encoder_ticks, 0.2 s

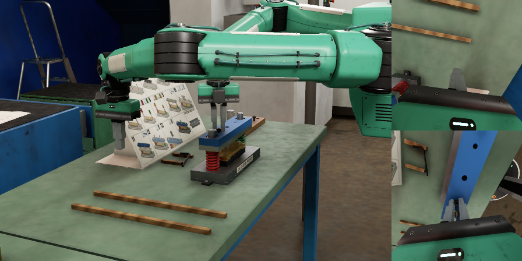R joints 99 10 -103 98 -83 78 -30, 512 60 139, 0 0 -100, -89 -45 0, 11. L joints 96 34 -105 74 -83 80 -52, 715 250 121, 0 0 -100, 100 0 0, 0. Torso joints 655. Base. Camera -46 1349 513, 42 -87 -26, -90 -43 -3
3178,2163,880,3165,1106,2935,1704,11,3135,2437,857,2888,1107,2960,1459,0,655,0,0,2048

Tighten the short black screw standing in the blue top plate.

3192,2160,863,3165,1121,2920,2032,0,3136,2437,856,2888,1107,2960,1460,0,655,0,0,2048
